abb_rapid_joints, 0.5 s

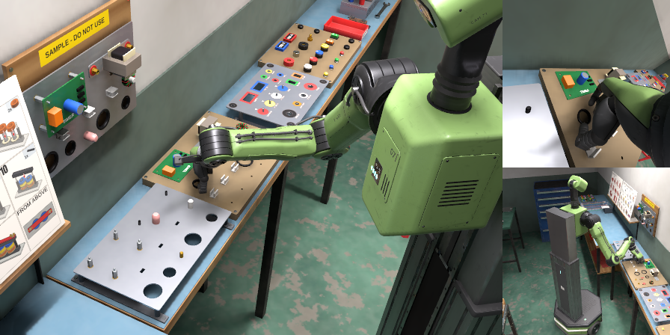R joints -5 37 111 -106 92, 370 -435 7, 0 0 -100, 2 -100 0, 25, tips 17 19 106, 16 75 108, 7 44 74, -10 40 66. Torso joints 721. Base. Camera 550 707 1011, -20 -75 -63, -98 20 8
MoveAbsJ [-5.5,37.2,110.9,-105.8,92.3], vmax, fine, tool0;
g_MoveTo 25.3;
Set_thumb [16.5,18.9,106.5];
Set_index [16.4,74.8,107.6];
Set_middle [6.6,43.7,74.4];
Set_ring [-10.3,40.1,66.4];
Set_torso [721.1];
Set_base [0.0,0.0,0.0];

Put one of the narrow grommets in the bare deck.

MoveAbsJ [-7.6,37.4,110.6,-100.9,89.7], vmax, fine, tool0;
g_MoveTo 25.0;
Set_thumb [16.5,20.9,106.5];
Set_index [16.4,72.8,107.5];
Set_middle [6.7,43.7,74.1];
Set_ring [-10.6,40.6,66.8];
